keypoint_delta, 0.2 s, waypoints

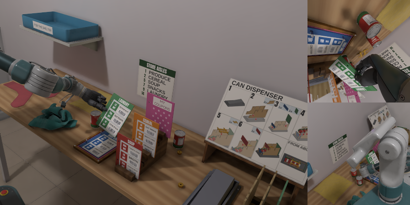R -176 688 1165, 83 11 -54, 34 66 66, 0, tips 15 40 124, 23 55 125, 5 52 125, -10 42 56, -22 42 51. Base. Camera 861, 5 47 88, 100 -10 0

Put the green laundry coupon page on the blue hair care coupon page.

R481517486502511504494526502t502520492i498491496m500489494r500500500l500500500 B500500500
